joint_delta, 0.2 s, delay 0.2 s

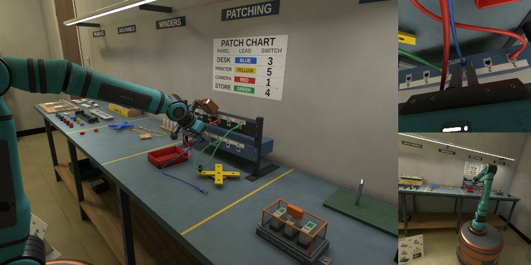R joints 54 -1 111 15 26 -20, 507 -570 926, 50 -49 -71, 70 71 0, 12. Base. Camera -508 -619 1284, 95 7 -31, 7 -100 0

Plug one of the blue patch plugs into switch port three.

R499505494501499499488 B500500500
